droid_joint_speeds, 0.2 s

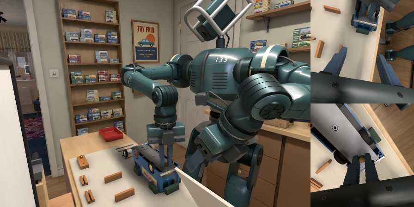R joints 89 2 -99 82 -90 81 -157, 431 68 97, -1 0 -100, -83 55 1, 11. L joints 65 60 -61 100 -71 81 -61, 447 212 166, -6 -57 -82, -99 13 -1, 60. Torso joints 445. Base. Camera 773 432 390, -63 -75 -21, -76 64 -2

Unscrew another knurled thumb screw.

[0.00, 0.00, 0.00, 0.00, 0.00, 0.00, 0.38, 0.76, 0.00, 0.00, 0.00, 0.00, 0.00, 0.00, 0.00, 0.45, 0.000, 0.000, 0.000, 0.00]
